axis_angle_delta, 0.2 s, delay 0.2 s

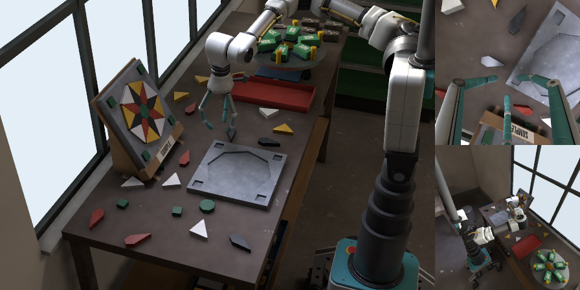R 587 -12 884, 0 0 -100, 0 100 0, 52, tips 0 -33 200, 28 16 200, -28 16 200. Base. Camera 90 1423 1974, 26 -75 -61, -94 -33 -1

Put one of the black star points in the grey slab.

position: -1.4 -0.6 -0.2; rotation: 0.07 0.05 -1.00 1.0; gripper: 5.1; thumb: 0.0 0.0 0.0; index: -0.1 0.0 0.0; middle: 0.1 0.0 0.0
base: 0.0 0.0 0.0
